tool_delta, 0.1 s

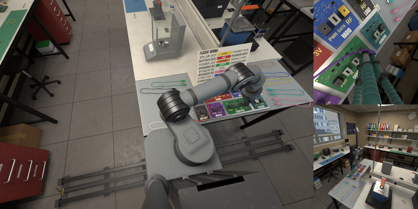R 660 770 434, 50 86 8, 84 -50 20, 21. Base. Camera 1705, 0 89 46, 100 0 0

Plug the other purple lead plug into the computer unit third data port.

R500498505500500500491 B500500500
